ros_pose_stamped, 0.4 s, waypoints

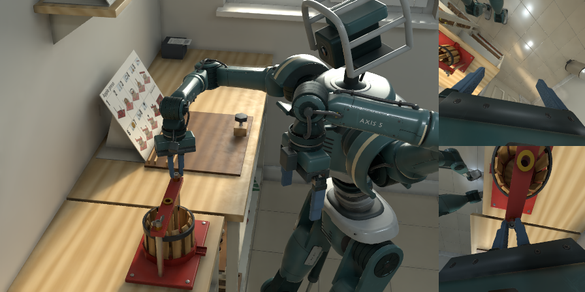R 428 -230 209, 0 3 -100, 100 -9 -1, 16. L 334 319 479, 0 0 -100, 0 100 0, 110. Base. Camera 819 1122 1158, -31 -80 -52, -93 36 1
right_pose: {position: {x: 0.4281, y: -0.2297, z: 0.2095}, orientation: {x: -0.738, y: -0.675, z: -0.010, w: 0.014}}
right_gripper: {position: 0.0160}
left_pose: {position: {x: 0.3338, y: 0.3190, z: 0.4793}, orientation: {x: 0.000, y: 1.000, z: 0.000, w: 0.000}}
left_gripper: {position: 0.1100}
base: {forward: 0.0000, left: 0.0000, turn_left: 0.000}

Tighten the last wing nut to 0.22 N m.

right_pose: {position: {x: 0.4281, y: -0.2296, z: 0.2095}, orientation: {x: -0.744, y: -0.668, z: -0.012, w: 0.013}}
right_gripper: {position: 0.0320}
left_pose: {position: {x: 0.3338, y: 0.3187, z: 0.4794}, orientation: {x: 0.000, y: 1.000, z: 0.000, w: 0.000}}
base: {forward: -0.0001, left: -0.0001, turn_left: 0.000}
